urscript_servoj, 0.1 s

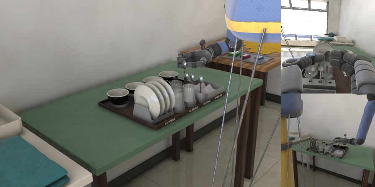R joints -4 80 -74 90 56 59 156, 369 -526 168, 49 87 -6, 87 -49 -1, 13, tips 0 -20 158, 15 15 160, -15 16 162. Torso joints 918. Base. Camera 144 954 618, 27 -89 -37, -96 -27 -5
servoj([-0.0772, 1.4023, -1.2991, 1.5621, 0.9773, 1.0247, 2.7202])
rq_move(233)
set_thumb([0.000, -0.020, 0.158])
set_index([0.015, 0.015, 0.160])
set_middle([-0.015, 0.016, 0.162])
set_torso([0.918])
set_base([0.000, 0.000, 0.0000])

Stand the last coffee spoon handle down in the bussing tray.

servoj([-0.0741, 1.4012, -1.2959, 1.5583, 0.9748, 1.0269, 2.7246])
rq_move(255)
set_thumb([0.000, -0.016, 0.156])
set_index([0.015, 0.010, 0.158])
set_middle([-0.015, 0.011, 0.159])
set_base([0.000, 0.000, 0.0004])
